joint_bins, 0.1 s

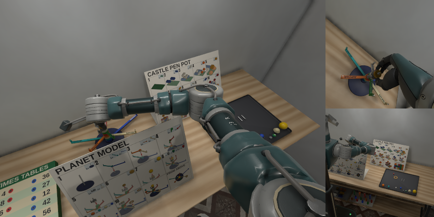R joints 66 22 -84 95 34 -73 69, 574 51 144, -1 -1 -100, 99 15 -1, 20, tips 10 29 123, 24 66 125, 5 63 124, -10 43 56, -22 42 51. Torso joints 746. Base. Head -24 50. Camera 125 -34 703, 59 -26 -77, -41 -91 0

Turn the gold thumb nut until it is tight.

128 128 128 128 128 128 128 81 129 125 128 128 129 128 128 131 128 128 126 130 128 128 130 128 128 128 128 128 128
